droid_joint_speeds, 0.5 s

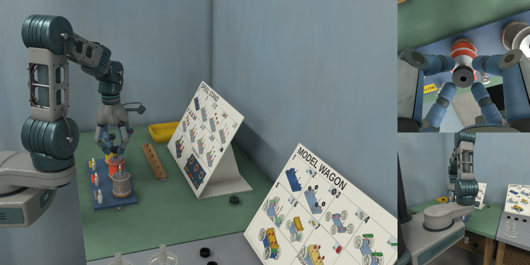R joints 13 -77 1 129 0 51 -158, 345 216 927, 0 0 -100, -74 -67 0, 40, tips 0 -30 157, 29 0 157, 0 29 157, -29 0 157. Torso joints 570. Base. Camera 579 -1131 1544, 3 92 -39, 100 -4 0

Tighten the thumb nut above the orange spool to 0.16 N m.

[0.00, 0.00, 0.00, 0.00, 0.00, 0.00, 0.03, 0.82, 0.000, 0.009, -0.002, -0.009, 0.000, -0.001, 0.000, -0.011, -0.002, 0.011, 0.000, -0.002, 0.000, 0.000, 0.000, 0.000]
